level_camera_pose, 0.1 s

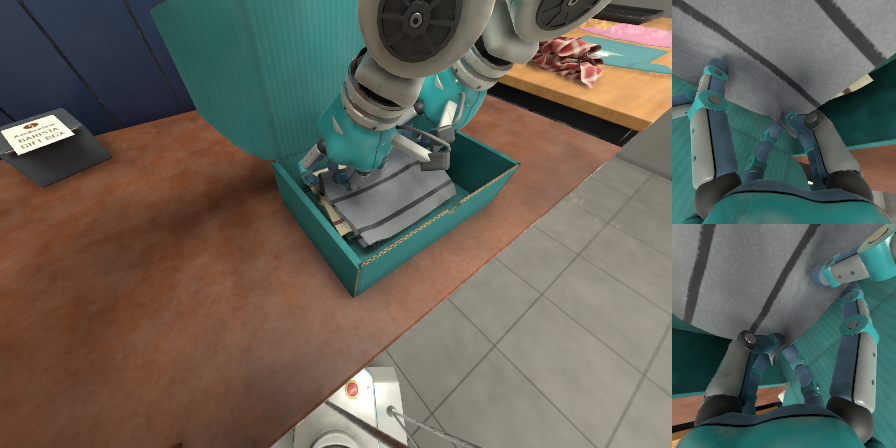R 122 208 339, -25 90 35, -35 -42 84, 0, tips 0 -8 121, 76 0 122, 0 6 119, -33 0 124. L 1 210 256, -25 91 34, 36 42 -84, 0, tips 0 4 121, 76 0 122, 0 -9 122, -33 0 124. Base. Head 0 52. Camera 287, 0 79 62, 100 0 0
R530552335475590535465458584000t500500500i500500500m500500500r500500500 L500552314475591534536542416000t500500500i500500500m500500500r500500500 B500500500 E500500

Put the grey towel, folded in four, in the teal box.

R531552335t500510494m500486491 L500552314475591534536541416000t500498498m500508496
